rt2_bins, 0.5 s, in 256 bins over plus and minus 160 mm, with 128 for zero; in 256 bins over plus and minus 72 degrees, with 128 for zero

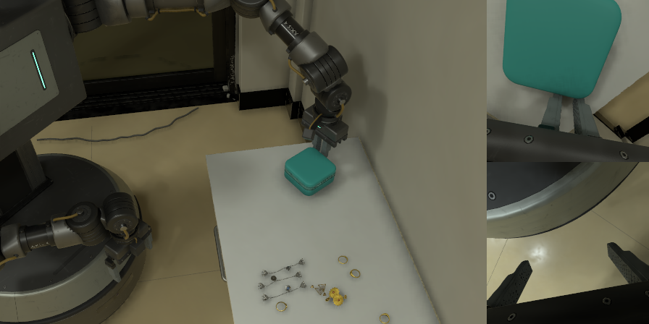R 312 56 250, 0 0 -100, 0 100 0, 110. L 591 499 454, 0 0 -100, -97 24 0, 17. Camera 974 -407 1489, -38 55 -75, 82 58 1

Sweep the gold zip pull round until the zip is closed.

0 128 128 128 128 128 128 0 127 127 127 128 128 128 255
